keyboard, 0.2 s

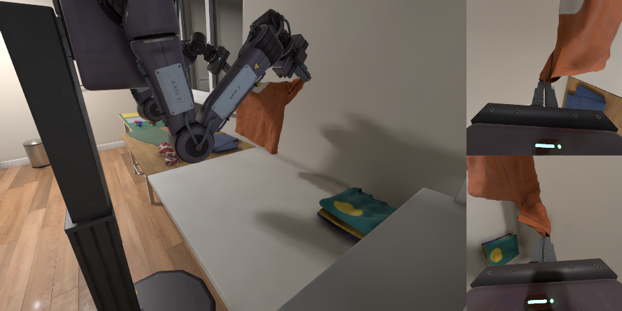R 231 29 722, 68 57 46, 48 -82 32, 2. L -1 29 1070, 68 57 46, -48 82 -32, 3. Base. Camera 1305, 0 39 92, 100 1 0

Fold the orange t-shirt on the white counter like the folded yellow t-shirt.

R> a1 x2 L> a1 x3 B 18 -2 0.0
